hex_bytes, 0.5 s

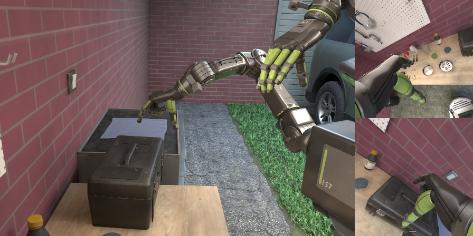R -62 352 990, -25 97 1, -97 -25 -3, 75, tips 14 -23 119, 21 98 125, 6 36 72, -9 29 71, -18 27 76. L 236 142 679, 0 100 0, 90 0 43, 96, tips 15 12 123, 21 -106 124, 4 -106 125, -13 -107 122, -28 -104 102. Camera 701, 1 32 95, 100 -3 0

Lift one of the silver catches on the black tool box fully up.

8D5801C937967FF8B63978008008008008008008008008008018387BC7F280E7B38047FA801800800800000800800800800800800800800800800800800800800800
